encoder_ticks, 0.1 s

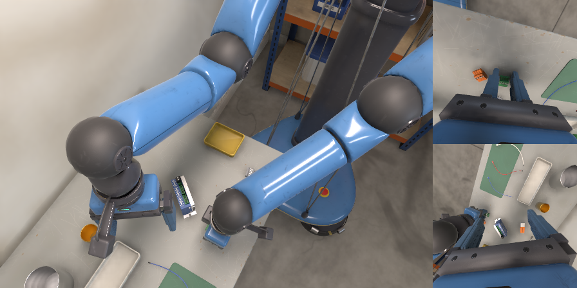R joints 3 44 75 8 -112 147, 679 -220 244, 12 12 -99, 55 -83 -3, 94. L joints -32 47 28 7 -70 -59, 579 -123 16, 1 -14 -99, 100 3 0, 27. Torso joints 757. Camera 740 -38 812, -41 -23 -89, -49 87 0
2083,2543,2906,2136,774,3717,94,1687,2579,2364,2126,1251,1379,27,757

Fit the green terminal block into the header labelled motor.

2083,2543,2906,2136,774,3717,94,1687,2579,2364,2126,1250,1379,0,757
